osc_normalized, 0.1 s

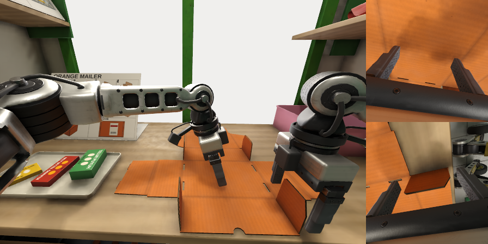R 369 -185 47, 0 0 -100, -100 -8 0, 97. L 471 -52 28, 2 -31 -95, 100 8 0, 89. Base. Head 6 21. Camera 132 10 292, 93 10 -36, 10 -99 0

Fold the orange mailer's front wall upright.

[0.018, 0.002, -0.018, 0.001, -0.014, 0.000, -0.77, 0.000, 0.000, -0.040, 0.000, 0.000, 0.000, -0.62, 0.000, 0.000, 0.000, 0.000, 0.000]
